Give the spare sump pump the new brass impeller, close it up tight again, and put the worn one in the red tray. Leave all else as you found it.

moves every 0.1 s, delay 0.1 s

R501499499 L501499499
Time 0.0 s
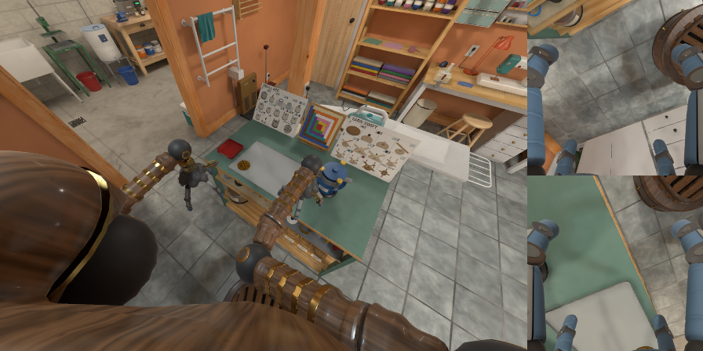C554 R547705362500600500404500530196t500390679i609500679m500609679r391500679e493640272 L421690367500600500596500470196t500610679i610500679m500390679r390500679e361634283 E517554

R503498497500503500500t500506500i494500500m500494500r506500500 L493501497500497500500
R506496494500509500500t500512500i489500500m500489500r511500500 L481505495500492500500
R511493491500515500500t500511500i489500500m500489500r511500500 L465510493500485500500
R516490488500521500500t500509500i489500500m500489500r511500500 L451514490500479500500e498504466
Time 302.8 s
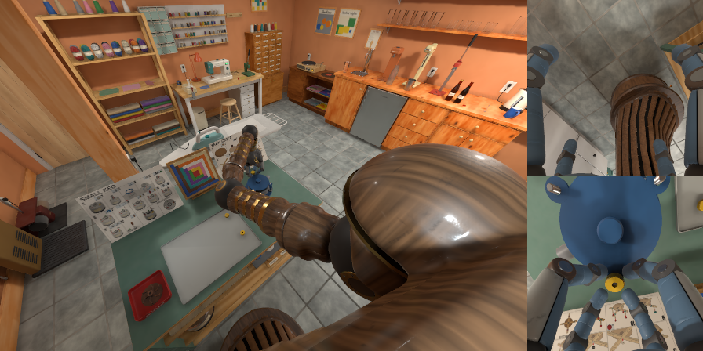C546 R482694448500600500404500528037t500472679i528500679m500528678r471500679e471620344 L383731151500600500424500566196t500610679i610500679m500390679r390500679e485646137 E464546

R502500499500451500500
R501499499500452501500
R501500499500452501500e509510500
R501499500500451500500t500505500i494500500m500496500r506500500
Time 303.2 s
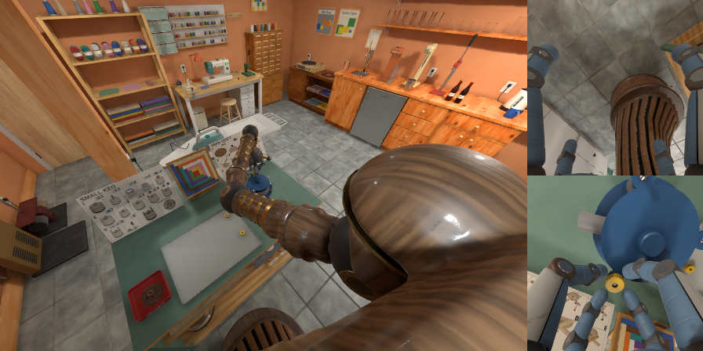C546 R482694448500600500411500455037t500472679i528500679m500528678r471500679e475625344 L383731151500600500424500566196t500610679i610500679m500390679r390500679e485646137 E464546

R501500500500451500500t500511500i489500500m500490500r511500500
R501500499500459501500t500504500i497500499m500497500r503500499e507507501
R501500499500478501500t500504499i493500497m500493498r507500497
Rt500506496i489500494m500490495r510500494
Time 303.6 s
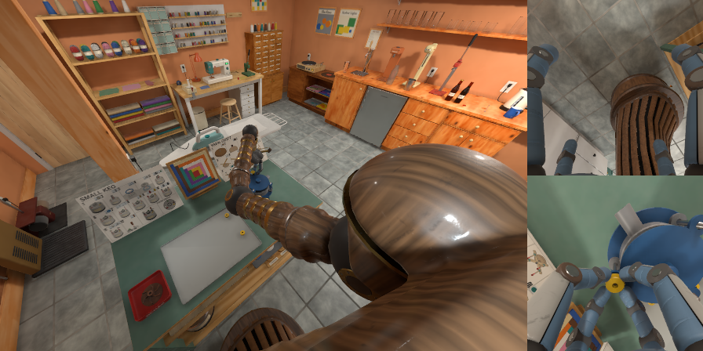C546 R482694448500600500456500410025t500478679i522500679m500523678r477500679e479629344 L383731151500600500425500566196t500610679i610500679m500390679r390500679e485646137 E464546

Rt500508495i487499494m500488494r513500494
Rt500507496i489499495m500490495r510500495
R501498499501508500500r510500495
R501498499501527500500
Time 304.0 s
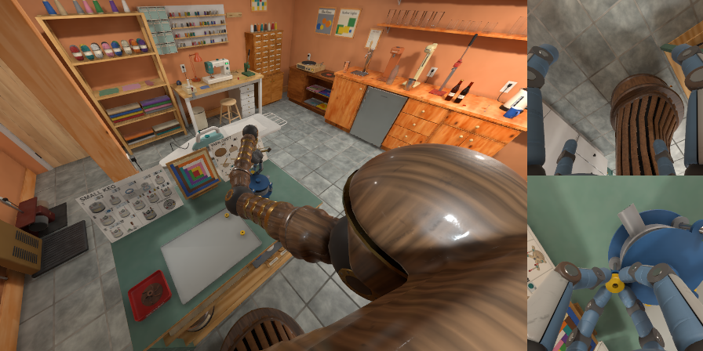C546 R482695448500600500456500410022t500479678i521500678m500521678r480500677e479629344 L383730151500600500424500566196t500610679i610500679m500390679r390500679e485646137 E464546

R501498500500543500500t500507496i488500494m499489494r511500494e492489502
R501498500500548500500t500508496r512499494
R501498499500549500500
R501498499500549500500e488483502
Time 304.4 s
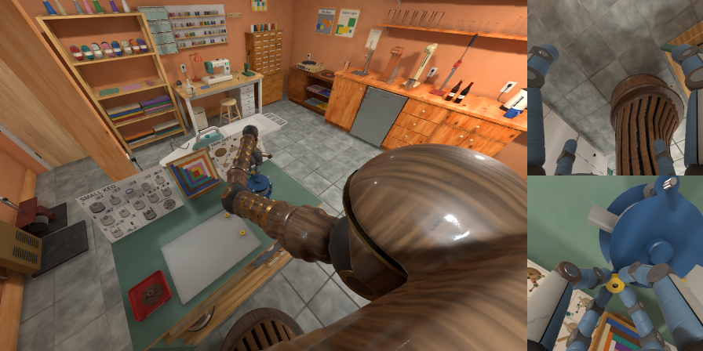C546 R482695448500600500412500453021t500479678i521499678m501520677r480500677e476627344 L383731151500600500424500566196t500610679i610500679m500390679r390500679e485646137 E464546

R501498499500549500500
R500498499500549500500e491485503
R501498499500549500500
R501498499500548500500
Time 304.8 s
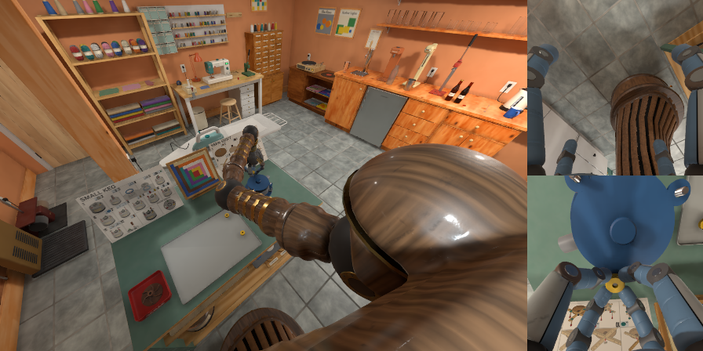C546 R482695448500600500404500526021t500479678i521499678m500520677r480500677e471621344 L383731151500600500424500566196t500610679i610500679m500390679r390500679e485646137 E464546

R501498499500548499500e494488504
R500498499500549500500
R500498499500549500500
R500498499500549500500i488501494r512498494e496489504
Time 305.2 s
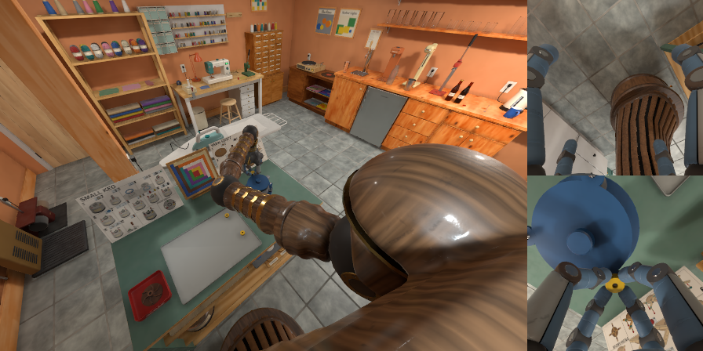C546 R483695448500600500447500585021t500479678i521499678m500520677r480500677e469616345 L383731151500600500424500566196t500610679i610500679m500390679r390500679e485646137 E464546

R501498499500549500500
R501498499500549500500
R500498499500548500500e496489504
R500498499500548500500
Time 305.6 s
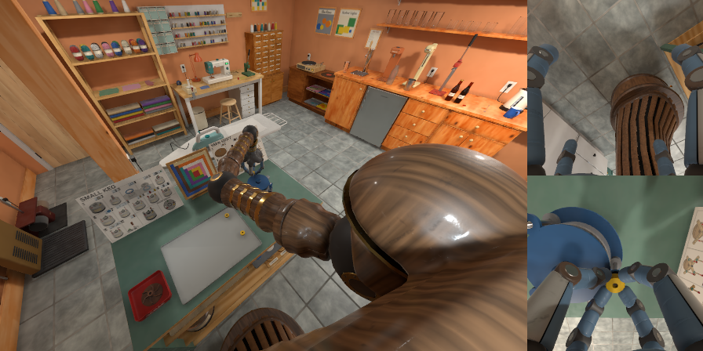C546 R483695448500600500519500598021t500479678i521500678m500520677r480500678e467612345 L383731151500600500424500566196t500610679i610500679m500390679r390500679e485646137 E464546

R500498500500549500500
R501498500500549500500e498490503
R501498499500548500500
R500498499500548500500
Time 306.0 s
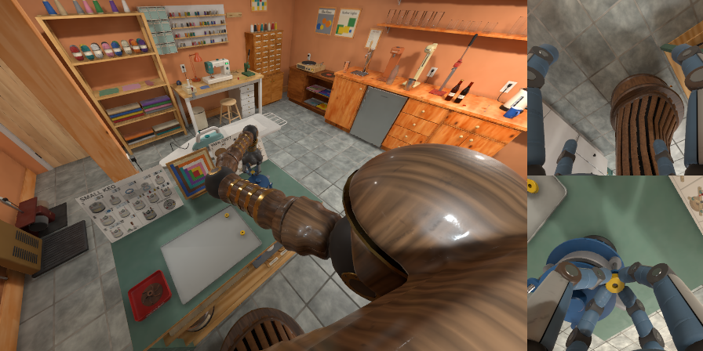C546 R483695448500600499580500560021t500479678i520500678m500520677r480500678e465608347 L383731151500600500424500566196t500610679i610500679m500390679r390500679e485646137 E464546

R500498500501547500500e498492502
R500498500501546500500t500507496m499489494r513498493
R500498499500547500500
R501498500500547500500e499492503
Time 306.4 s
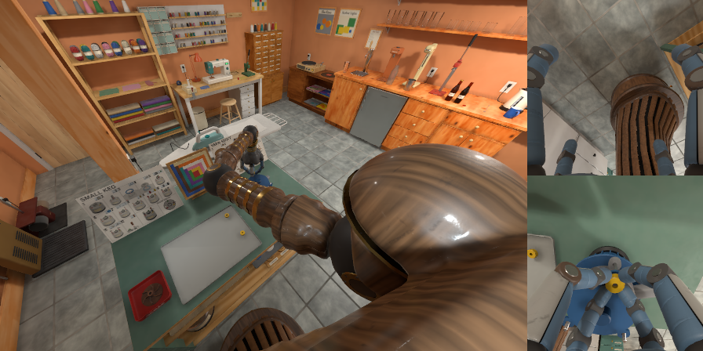C546 R482695448500600500600500492021t500479678i520500678m500520677r480500678e464605347 L383731151500600500424500566196t500610679i610500679m500390679r390500679e485646137 E464546

R501498500500547500500
R500498500500547500500
R500498500501546500500e498493502
R501498499501546500500t500504498i493500497m499493497r508499496e497488503
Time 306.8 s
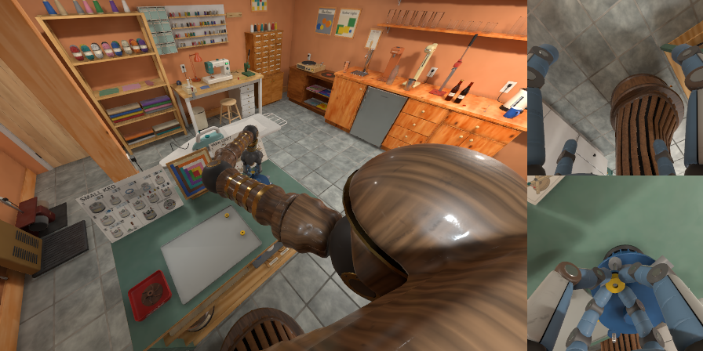C546 R482695448500600500570500428021t500480677i520500678m500520677r480500678e464602348 L383731151500600500424500566196t500610679i610500679m500390679r390500679e485646137 E464546

R501498499500547500500t500501500i499500500m500499500r501500500
R501498500500540500500t500499500i501500500m500501500r499500500
R501498500500507500500t500499500m500501500r498500500e502508498
R501499499500472500500t500498499i502500499m499502499r498499499
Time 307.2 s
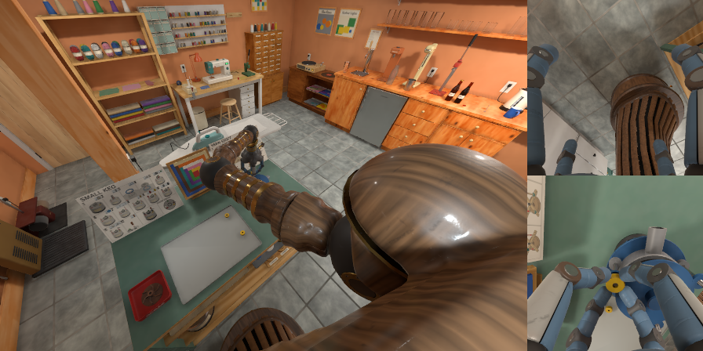C546 R482695448500600500518500402025t500478678i522500679m500522678r478500678e463599349 L383731151500600500424500566196t500610679i610500679m500390679r390500679e485646137 E464546

R501500499500456500500t500497500i502500499m500502499r497500500
R501499500500453500500t500496500i504500500m500504500r496500500
R501500500500453500500i503499500m500504500r497500500e503506500
R501500499500453501500t500498500i503500500m500502500r497500500
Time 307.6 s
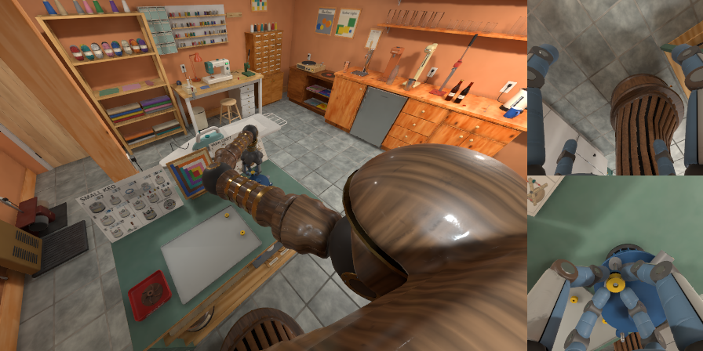C546 R482695448500600500574500432031t500475678i525500678m500525678r475500678e464604347 L383731151500600500424500566196t500610679i610500679m500390679r390500679e485646137 E464546

R502500499500453501500t500498501m500502501
R502499499500453500500i502500501r498500501e503507500
R501499499500454500500t500498501r498500501
R501499500500453500500m500501500
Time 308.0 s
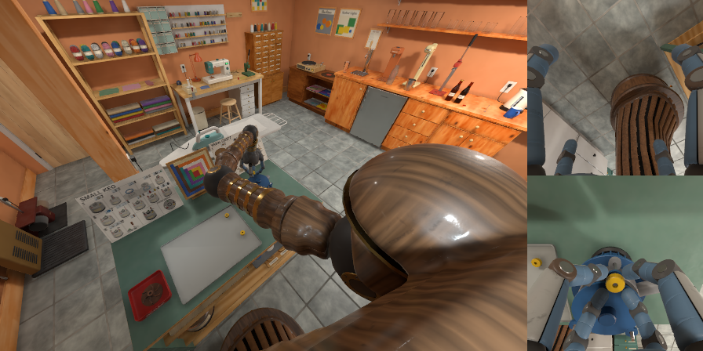C546 R482694448500600500600500498036t500472679i528500679m500528678r473500678e465606347 L383731151500600500424500566196t500610679i610500679m500390679r390500679e485646137 E464546

R502500500500452500500e504507500
R501500499500451500500m500501500
R501499499500451501500
R501499499500452500500e504507500
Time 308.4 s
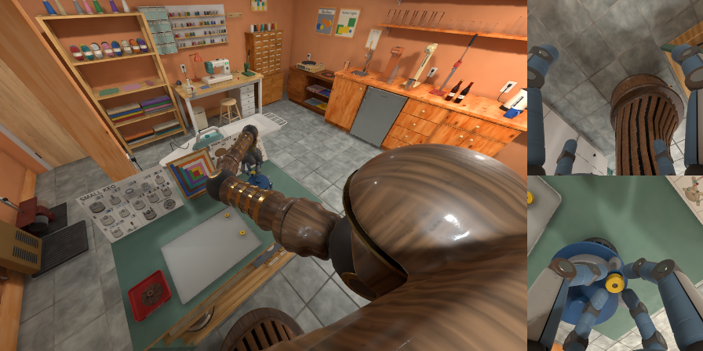C546 R482695448500600500575500566038t500471679i529500679m500529678r472500679e466610346 L383731151500600500424500566196t500610679i610500679m500390679r390500679e485646137 E464546

R502500500500452500500
R500499500500451500500
R502500499499451500500e506509500
R501499499499451500500
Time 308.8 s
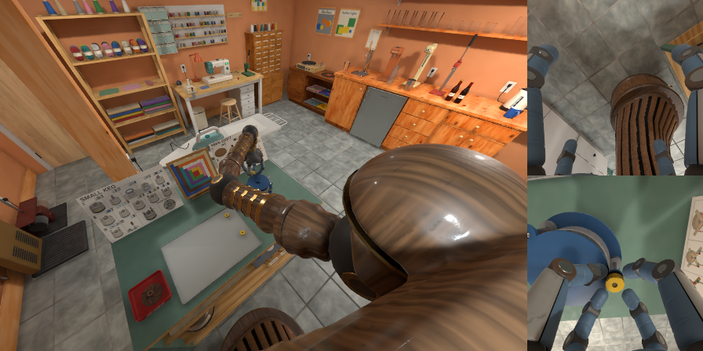C546 R482695448501600500511500599038t500471679i529500679m500529678r472500679e468614345 L383731151500600500424500566196t500610679i610500679m500390679r390500679e485646137 E464546

R501499499500451500500
R501500500500452501500e507509499
R501500500500452501500
R501500499500451500500e506508500
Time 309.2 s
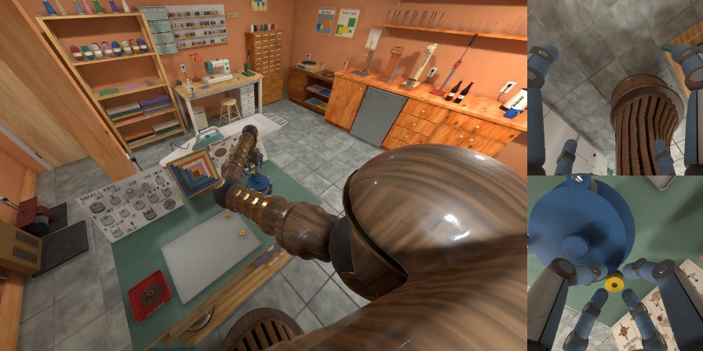C546 R482695448500600500441500580038t500471679i529500679m500529678r472500679e470619345 L383731151500600500424500566196t500610679i610500679m500390679r390500679e485646137 E464546

R502500499500451500500
R501499500500452500500
R502500499500452500500e508509500
R501499499500451501500
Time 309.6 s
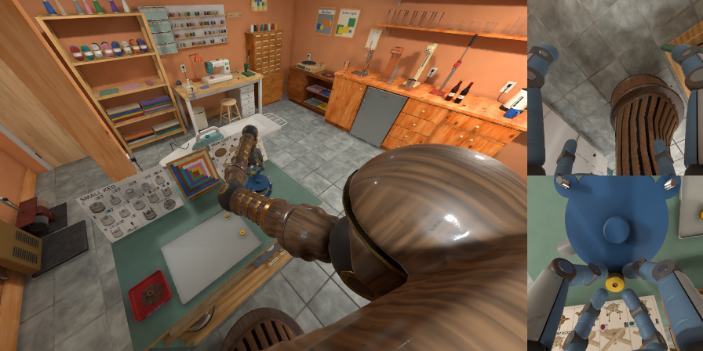C546 R482695448501600500402501519038t500471679i529500679m500529678r472500679e473623344 L383731151500600500424500566196t500610679i610500679m500390679r390500679e485646137 E464546

R501499499500451501500
R501499500500451500500e508509501
R501500500500451500500t500503500i496500500m500498500r502500500
R501499500500451501500t500509500i491500500m500492501r508500501
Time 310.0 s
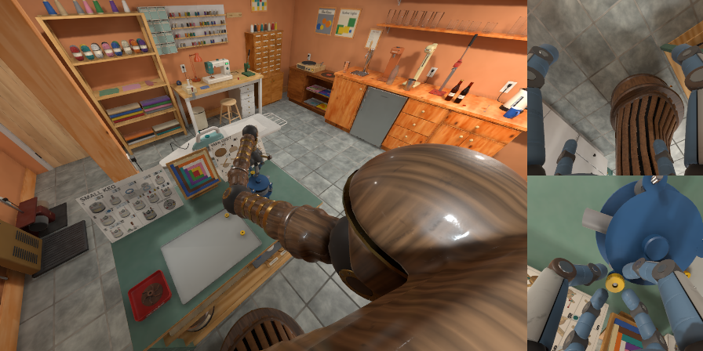C546 R482695448500600500416500446038t500471679i528500679m500529678r472500679e477627344 L383731151500600500425500566196t500610679i610500679m500390679r390500679e485646137 E464546

R501500499500452501500i495500499m500491500r508500500e510509500
R501499499500469500500t500504498i494500497m500494498r506500498
R501499499500489500500t500507496i488500494m500489494r511500494
Rt500509495i485500493m501488493r512500493
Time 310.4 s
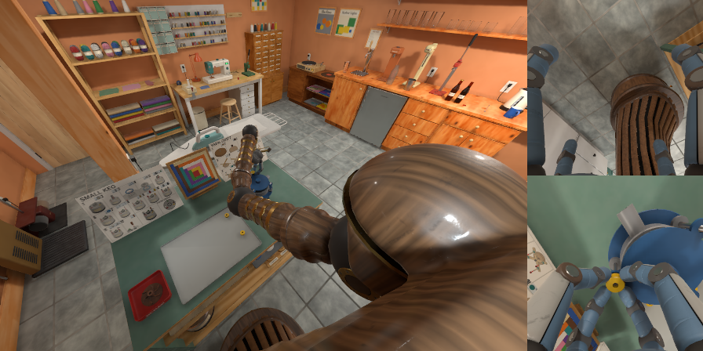C546 R482695448500600500457500410024t500478679i522500678m499522679r479500679e480631344 L383731151500600500424500566196t500610679i610500679m500390679r390500679e485646137 E464546

Rt500507497i489500496m501492496r509500496
Rm501492496
Ri490499496
R500498499
hold
R500498499
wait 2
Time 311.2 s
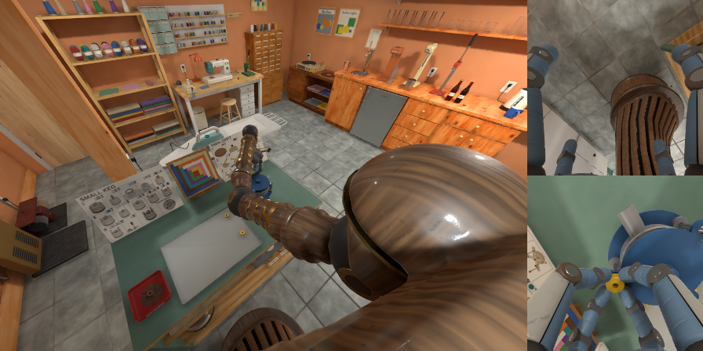C546 R482695448500600500457500410022t500479678i521500679m499521678r479500678e480631344 L383731151500600500424500566196t500610679i610500679m500390679r390500679e485646136 E464546

R500498499500521500500t500508497i488500494m501491496r510500495
R500498499501543500500t500509495i486499492m501488494r513500493e490490500
R500498499501550500500i485500492m500488494
R500498499500550501500t500509495i485501492
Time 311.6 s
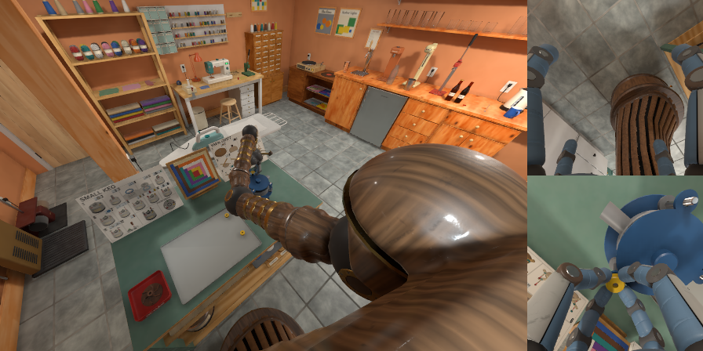C546 R482695448500600500425501434021t500480678i521499678m501521678r480500678e478630343 L383731151500600500424500566196t500610679i610500679m500390679r390500679e485646136 E464546

R500498499500549501500e490488502
R500498499500549500500
R500498499500549500500e488483502
R500498499500549500500
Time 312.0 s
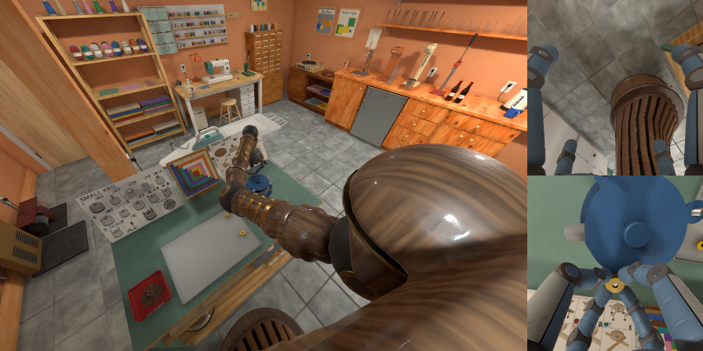C546 R482695448500600500400500503021t500480678i520499678m500520678r480500678e474625344 L383731151500600500424500566196t500610679i610500679m500390679r390500679e485646136 E464546

R500498499500549500500e491486502
R500498499500549500500m499489494r513498493
R500498499500550500500
R500498499500550500500e494487503
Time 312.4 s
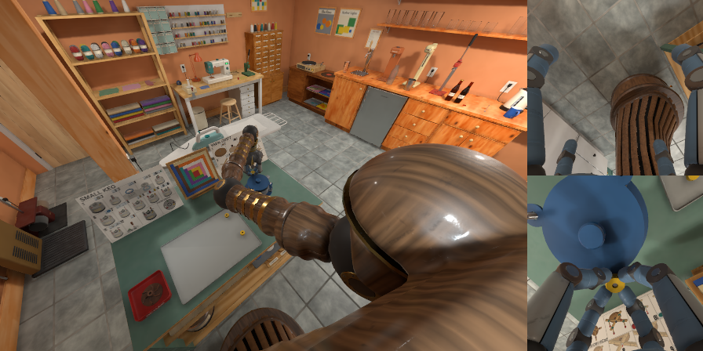C546 R482695448500600500429500570021t500480678i520499678m500520678r480500678e470619344 L383731151500600500424500566196t500610679i610500679m500390679r390500679e485646136 E464546

R500498499500549500500
R500498499500549500500
R500498499500549500500e495489503
R500498499500548500500
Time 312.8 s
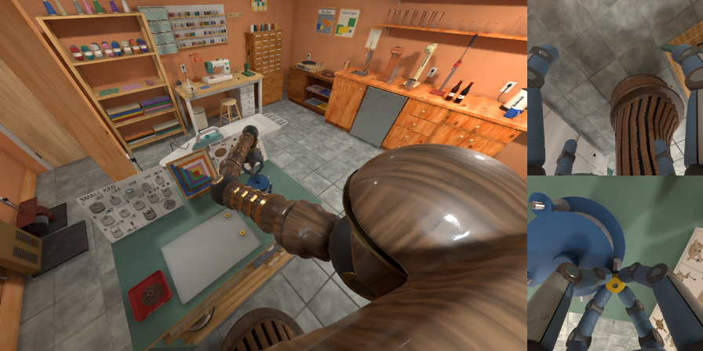C546 R482695448500600500497500600021t500480678i520500678m499521678r480500678e468615345 L383731151500600500424500566196t500610679i610500679m500390679r390500679e485646137 E464546

R500498499500548500500
R500498499500549500500e497489503
R500498499500549500500
R500498499500549500500
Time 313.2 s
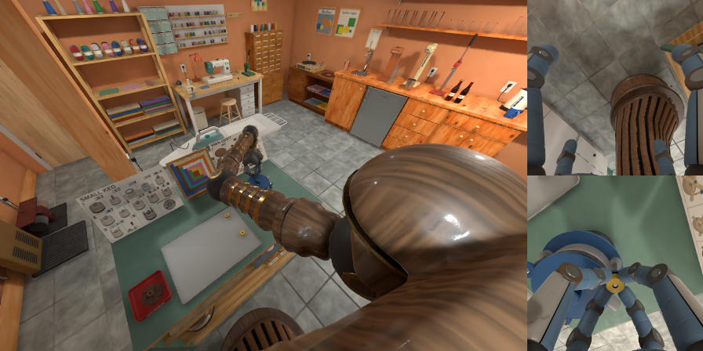C546 R482695448500600500565500576021t500480678i520500678m499521678r480500678e466611346 L383731151500600500424500566196t500610679i610500679m500390679r390500679e485646136 E464546

R500498499500549500500e497491503
R501498499500549500500
R501498499500548500500
R500498499500547500500e498491502
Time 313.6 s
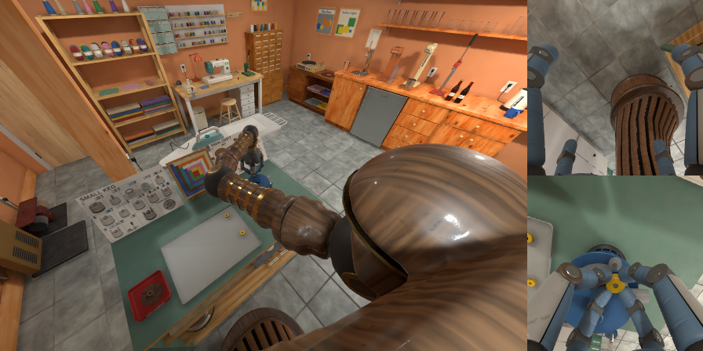C546 R482695448500600500599500511021t500480678i520500678m499521678r480500678e465607347 L383731151500600500425500566196t500610679i610500679m500390679r390500679e485646136 E464546

R500498499500546500500
R501498499500546500500
R501498499500547500500e499493502
R500498499500547500500
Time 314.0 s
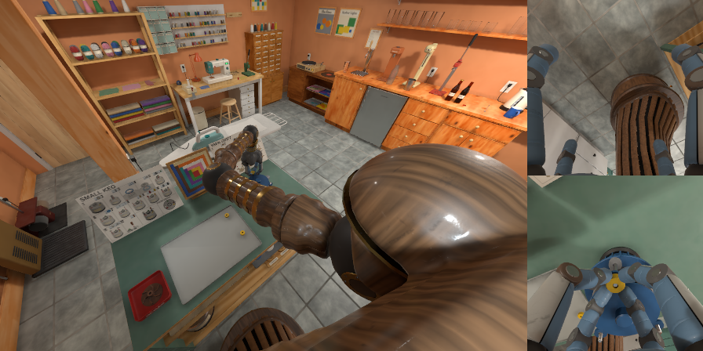C546 R482695448500600500583500444021t500480678i520500678m500521678r480500678e464604347 L383731151500600500424500566196t500610679i610500679m500390679r390500679e485646136 E464546

R500498499500547500500t500506497i490500495m500493497r509498496e498488503
R500498499500547500500t500501499i497500499m500498499r502499499
R500498499500542500500t500499500i501500500m500501500r499500500
R501498499500510500500t500499500i501500500m499501500r498500500e502507499
